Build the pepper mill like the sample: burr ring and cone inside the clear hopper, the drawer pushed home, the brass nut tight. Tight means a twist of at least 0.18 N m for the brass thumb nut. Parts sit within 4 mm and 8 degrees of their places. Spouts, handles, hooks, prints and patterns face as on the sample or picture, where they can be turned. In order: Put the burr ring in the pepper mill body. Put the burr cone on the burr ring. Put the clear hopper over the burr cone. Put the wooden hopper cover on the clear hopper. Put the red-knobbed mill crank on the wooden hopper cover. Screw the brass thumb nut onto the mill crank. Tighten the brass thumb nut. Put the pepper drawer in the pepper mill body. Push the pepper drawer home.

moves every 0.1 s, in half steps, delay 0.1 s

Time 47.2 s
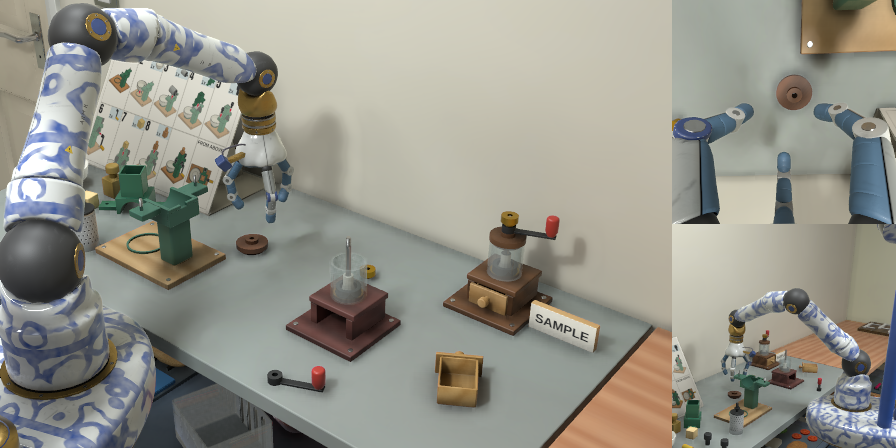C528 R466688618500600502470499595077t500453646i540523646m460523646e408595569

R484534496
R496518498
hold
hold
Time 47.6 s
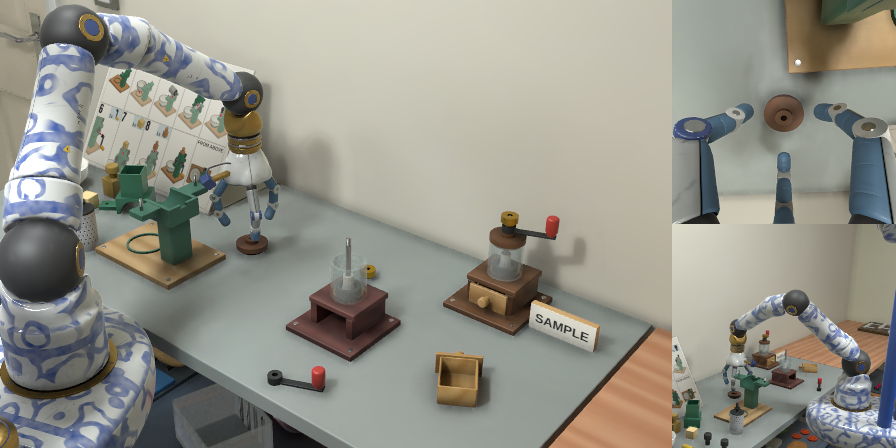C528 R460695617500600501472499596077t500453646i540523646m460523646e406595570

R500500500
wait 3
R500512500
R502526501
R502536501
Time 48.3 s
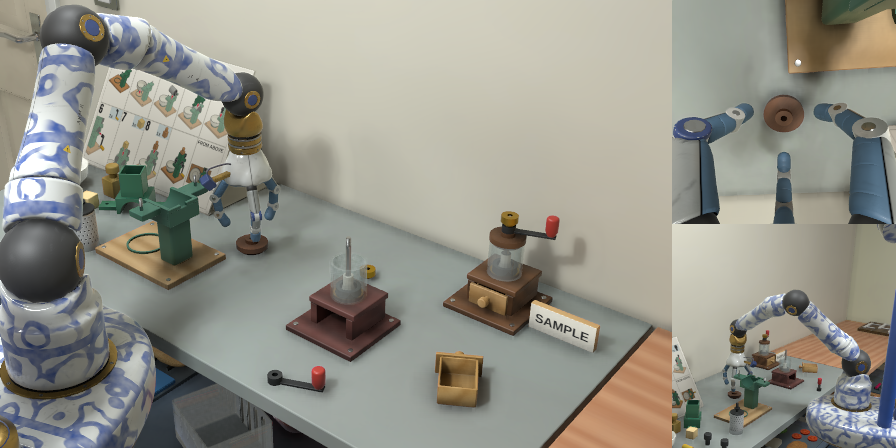C528 R460696617500600502472498596077t500453646i540523646m460523646e406596571

R502540501t500503500i498499500m502499500
R500534500t500505500i496498500m504498500
R500526500
R500512500t500505500i496498500m504498500
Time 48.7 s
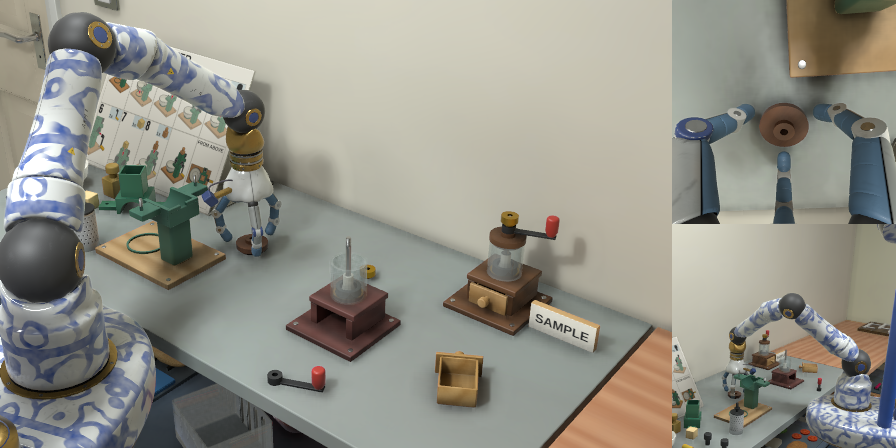C528 R461704618500600501472499596073t500456646i539522646m461522646e407599574

Rt500504500i496498500m504498500
Rt500504500i496498500m504497500
Rt500504500i496498500m504497500
Rt500504500i496498500m504498500
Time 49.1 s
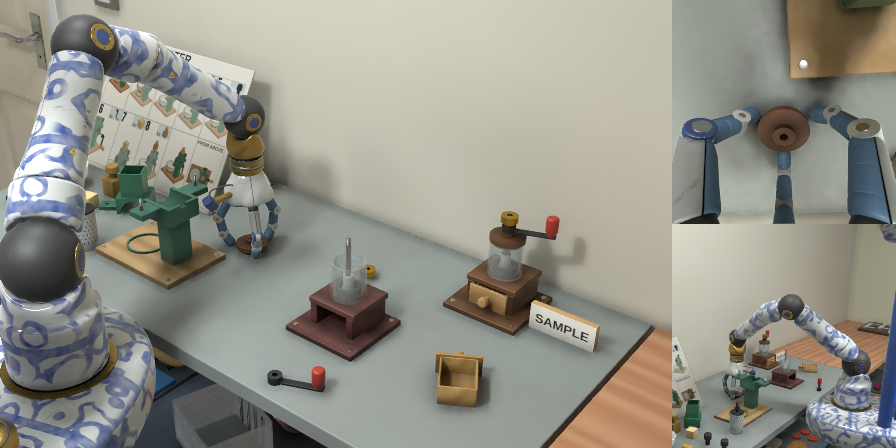C528 R461706618500600502472498596064t500460646i535520646m465520646e408600574

Rt500504500i496498500m504498500
Rt500504500i496498500m504498500
Rt500499500i500499500m501500500
Rt500504499i494496498m506496498
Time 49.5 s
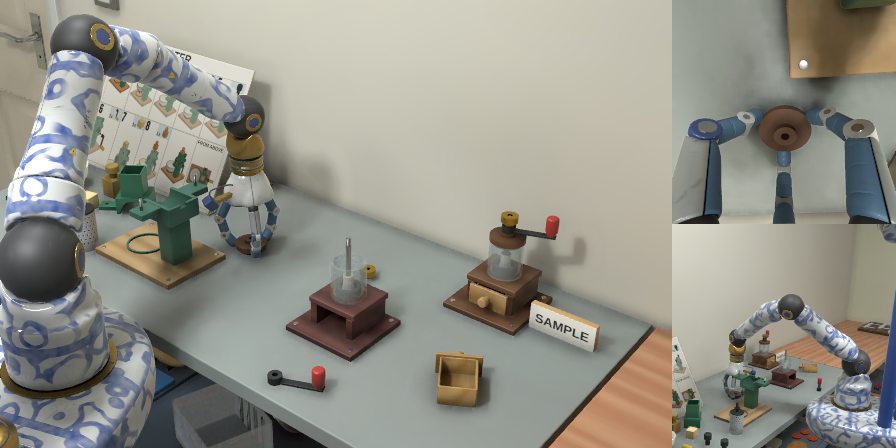C528 R461706618500600502472498596054t500465647i531518647m469518647e408600574

Rt500510497i487492496m513493496
R500496500t500514496i483491494m517490494
R500480500m516491494
R503460499
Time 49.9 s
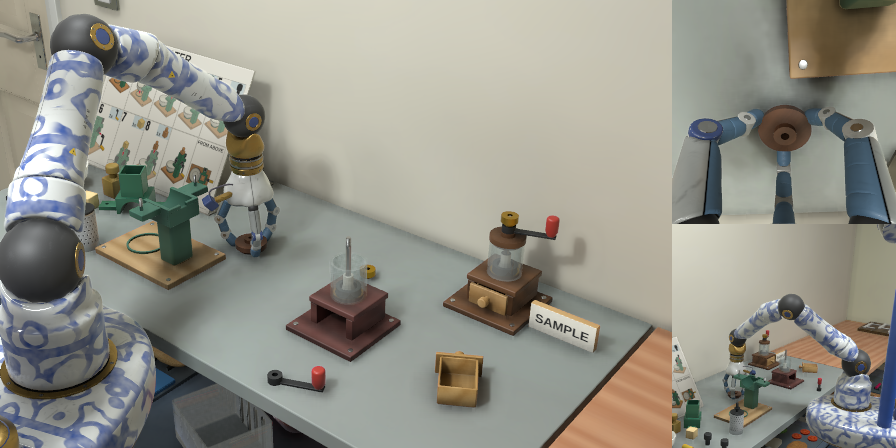C528 R461705618500600501472498596051t500467646i530517646m471516646e408600574

R510438489i484491494e492476480
R521422477
R531414460
R541414445
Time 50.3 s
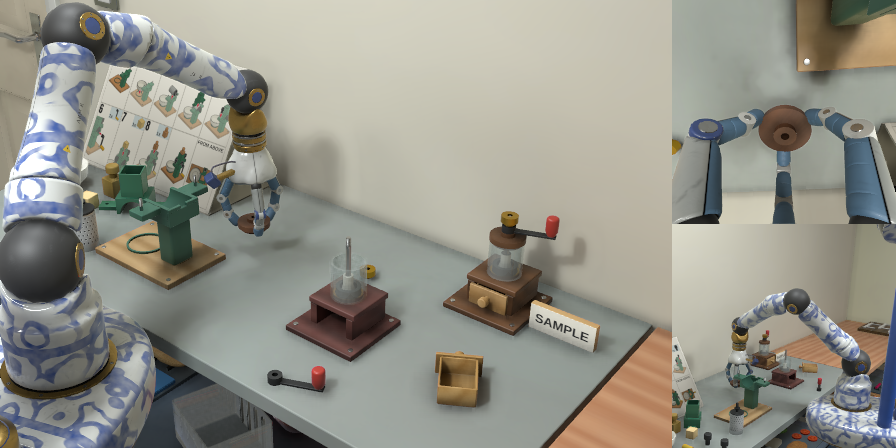C528 R464691614500600502472498596051t500467646i529517646m471516646e406594569

R547424434
R552432428
R555436422497500501500
R555444418e518476464
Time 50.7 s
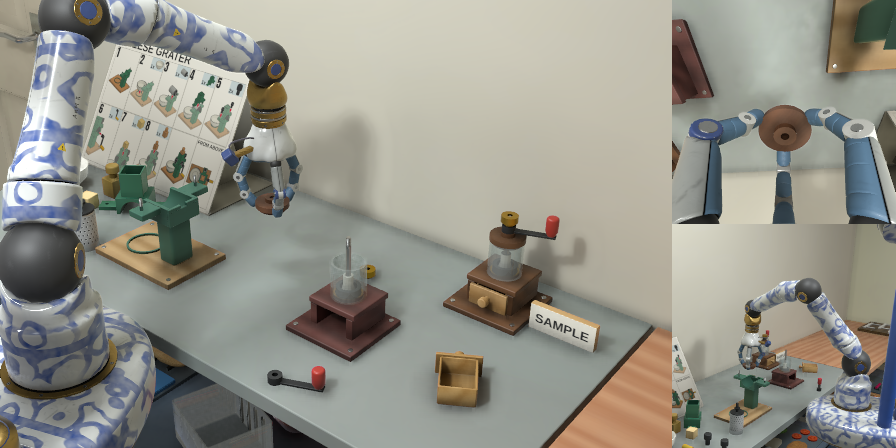C528 R474675600500600502471498596051t500467646i529517646m471516646e410585559

R554450415e517480466
R555454413i484490494m516493494
R557458412
R560462411
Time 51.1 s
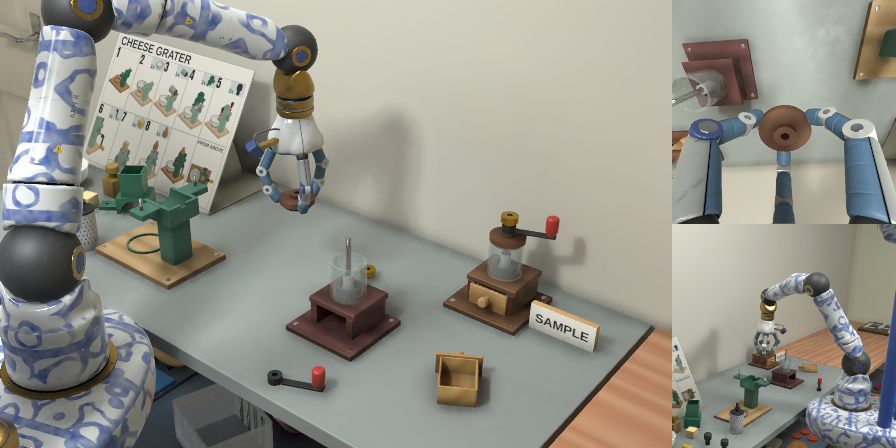C528 R486665581499600502471498596051t500467646i530517646m471516646e414580550

R562470412
R561478414
R559490422e537508498
R549504437
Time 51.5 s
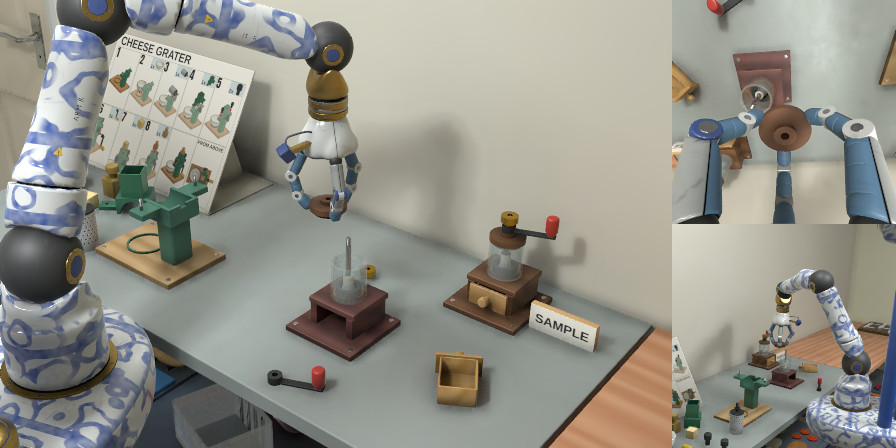C528 R497659565499600502471498596051t500467646i530517646m471517646e421578544

R532518462
R516524481
R505518494
hold
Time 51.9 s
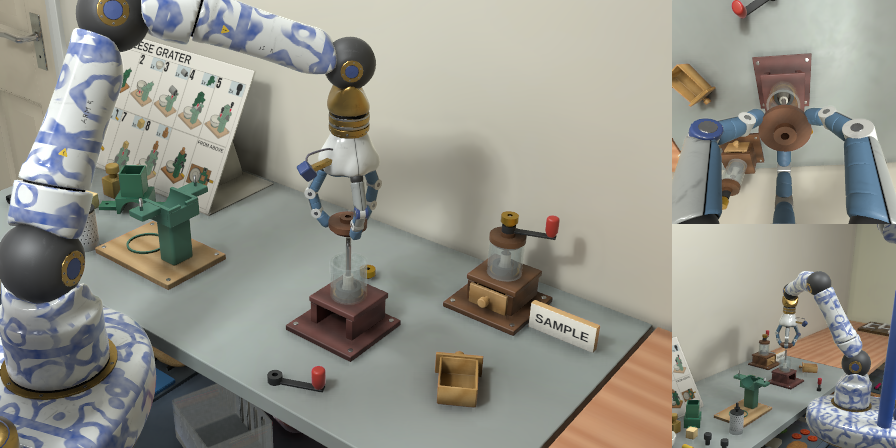C528 R505663555499600501471499596051t500467646i530517646m471517646e427580545

hold
R500498500
hold
hold
Ri483492494m515492495
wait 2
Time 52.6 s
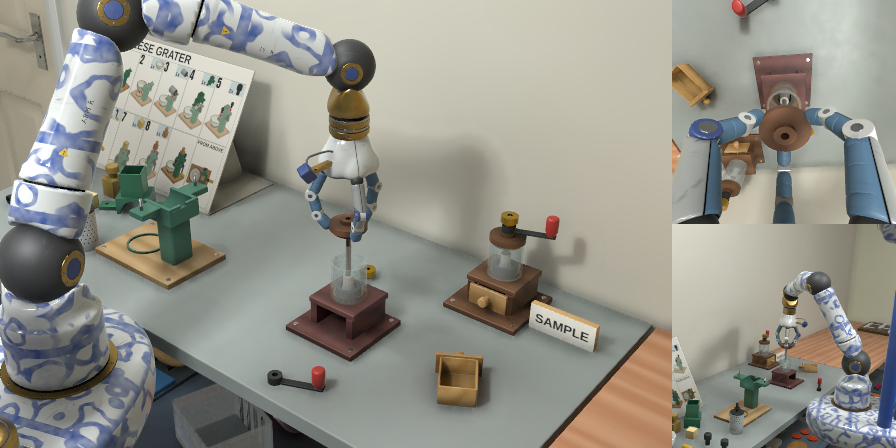C528 R505663555500600501472499596051t500467646i530517646m471517646e427580545

R500502500
R501506498499500502500
R501510498
R502512501
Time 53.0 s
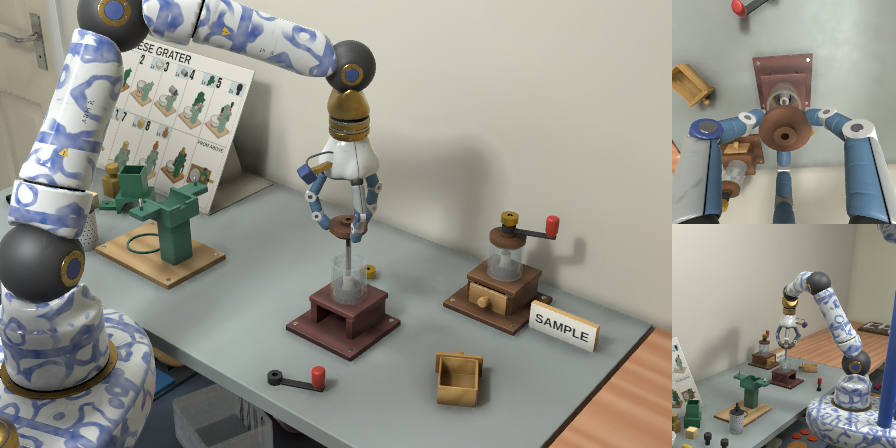C528 R505664555499600501472499596051t500467646i529517646m471516646e428580545

R500512500
R500510500
R500510500
R500510500
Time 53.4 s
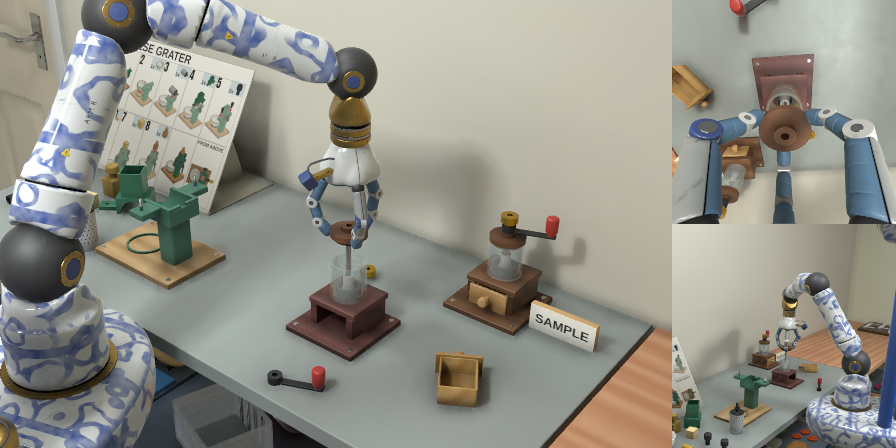C528 R505666555499600501472499596051t500467646i529517646m471516646e428581546

R500510500
R500510500
R498510499
R498510499
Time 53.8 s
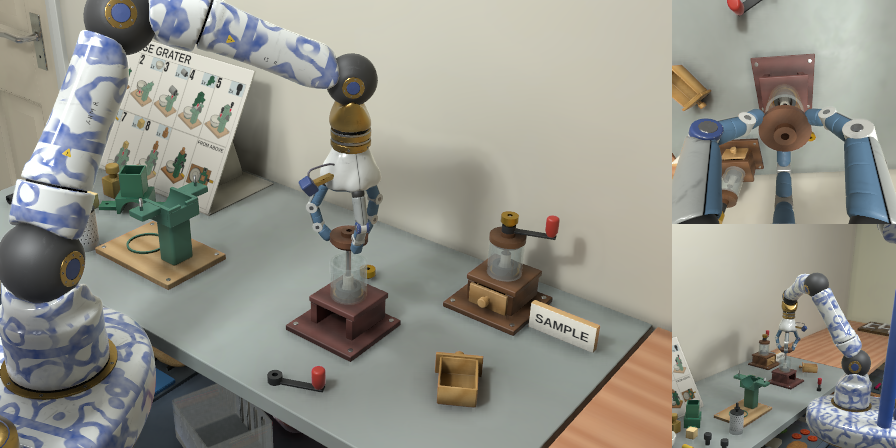C528 R505668555499600501471499596051t500467646i529517646m471516646e429581547

R500510500
R500510500
R500510500
R500510500i484490494m516493495
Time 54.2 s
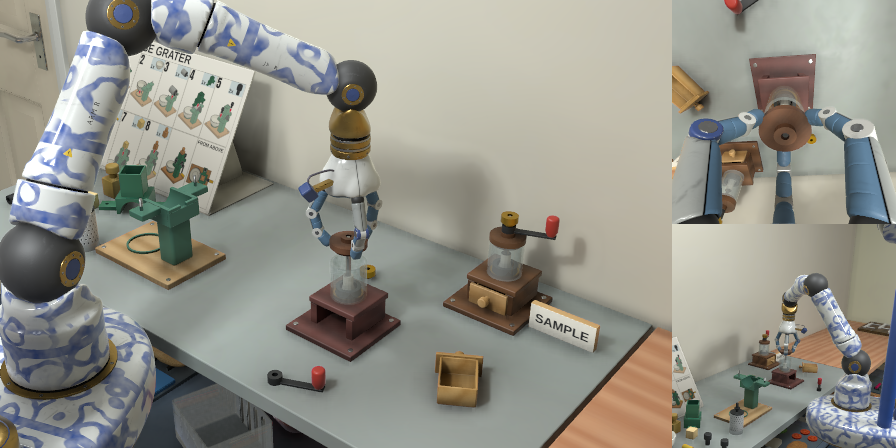C528 R505671555499600501471499596051t500467646i529517646m471516646e429582547

R500512500
R500512500
R500510500
R500510500
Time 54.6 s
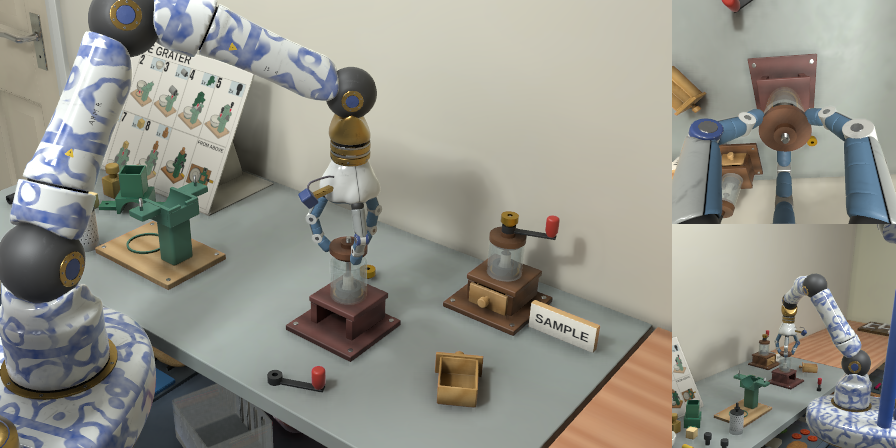C528 R505673555499600501472499596051t500467646i530517646m471517646e430583548

R500510500
R500510500
R498510499
R498510499
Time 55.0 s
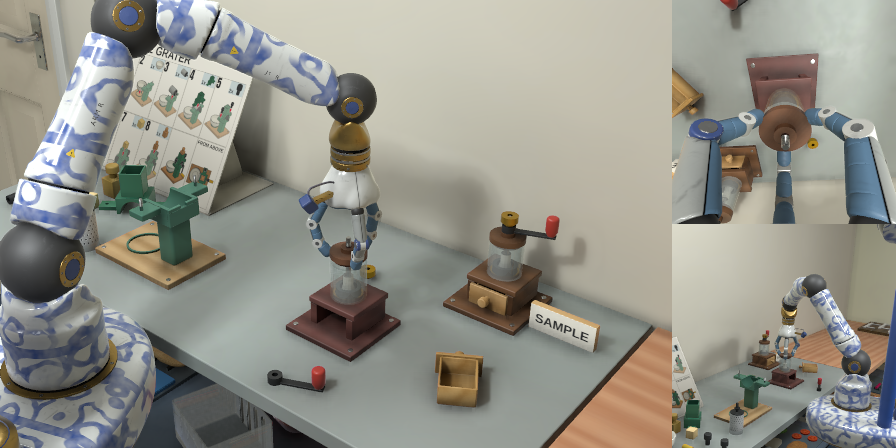C528 R505676555499600501471499596051t500467646i530517646m471517646e431583548

R500510500
R501512498
R500508500
R500504500
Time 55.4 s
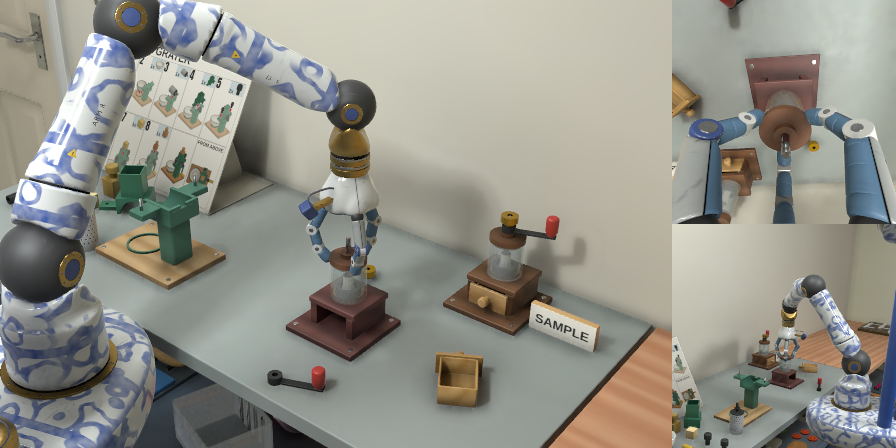C528 R505678555499600501471499596051t500467646i530517646m471517646e431584549

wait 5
R500502500t500506498i491496498m508496498
Rt500499500i499500500m501500500
R500500500i501500500m499500500
Rt500499500i501500500m499501500
Rt500498500i501501500m498501500
Rt500497500i502501500m498501500
Rt500492500i507504500m493504500
Ri506503500
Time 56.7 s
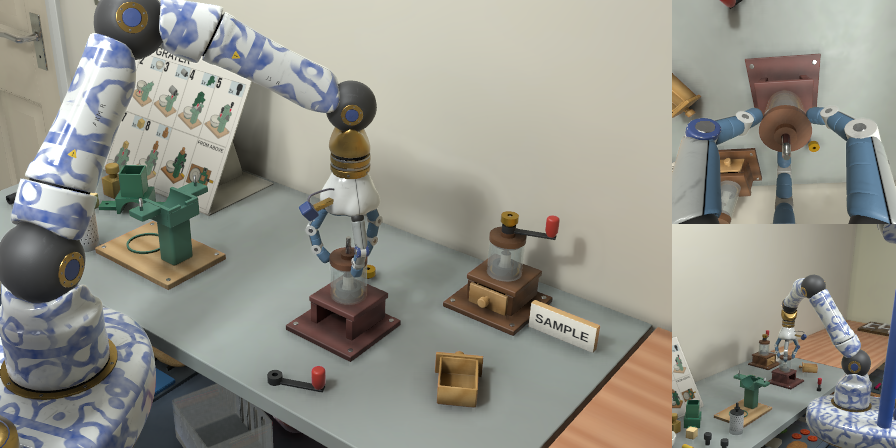C528 R505678555499600501471499596057t500463646i532519646m469518646e431584549

Rt500495500
R500496500
R500480500i501501500
R499460502t500502500i498499500m502499500e487492496
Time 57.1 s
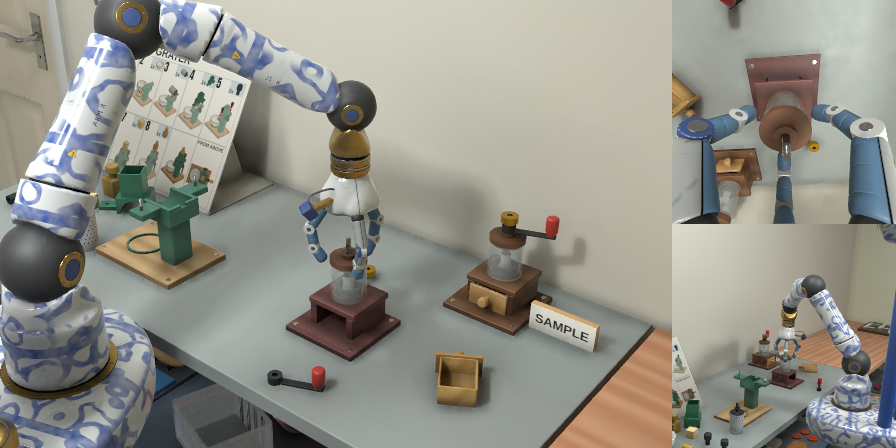C528 R505678555499600501471499596071t500457646i538521646m463522646e431584549

R499442502t500508500i493496500m507496500
R498434499t500511500i490494500m510494500
R491442487t500511500i490494500m510494500
R479458471t500501500i498499500m501499500
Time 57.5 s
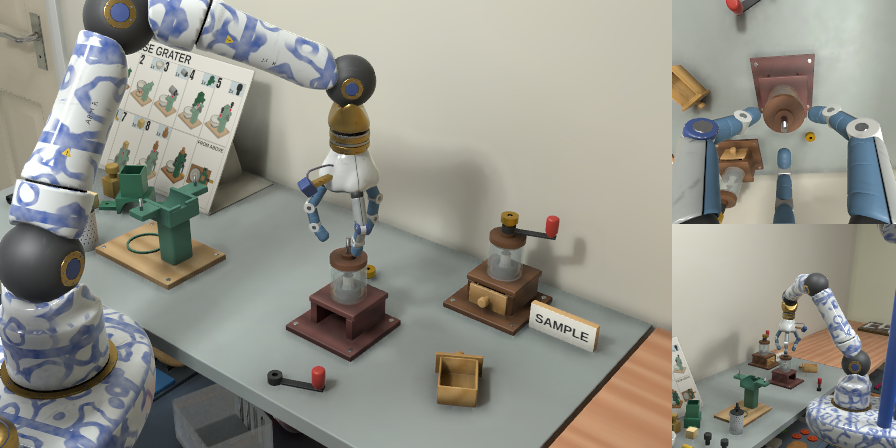C528 R505667555499600501472499596058t500464646i532518646m468519646e428581546

R461474449t500505499i493496498m506496498
R446486428500502500500t500504500i497498500m503498500
R437502417500504500500t500503501i497498501
R434520413497504501500t500500501i499500500
